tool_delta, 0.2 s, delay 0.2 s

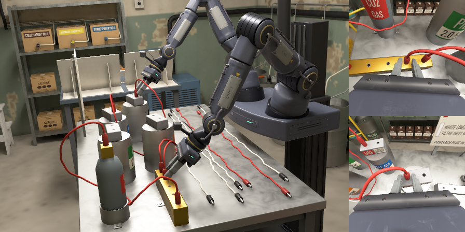R -192 418 1679, -64 71 -29, -41 0 91, 25. L -60 565 1140, -70 71 -6, -8 0 100, 25. Base. Camera 1447, -2 31 95, 100 7 0

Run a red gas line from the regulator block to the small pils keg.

R483497461500495494500 L488500467500495506500 B500500500
